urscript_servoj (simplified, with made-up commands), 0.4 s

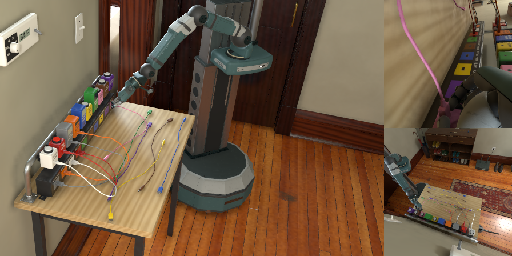R joints 86 58 82 -15 -54, 99 -735 33, -45 -49 -75, 70 -71 4, 5, tips 19 33 106, 18 60 108, 7 45 62. Torso joints 629. Base. Camera 1897 -1478 1216, -69 47 -55, 50 86 11
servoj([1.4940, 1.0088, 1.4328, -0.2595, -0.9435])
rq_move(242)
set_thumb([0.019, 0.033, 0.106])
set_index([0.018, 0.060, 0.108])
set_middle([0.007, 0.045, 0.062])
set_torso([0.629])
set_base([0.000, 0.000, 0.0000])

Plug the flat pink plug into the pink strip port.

servoj([1.5053, 1.0232, 1.4020, -0.2442, -0.9434])
rq_move(255)
set_thumb([0.021, 0.057, 0.091])
set_index([0.024, 0.036, 0.091])
set_base([0.000, 0.000, -0.0012])
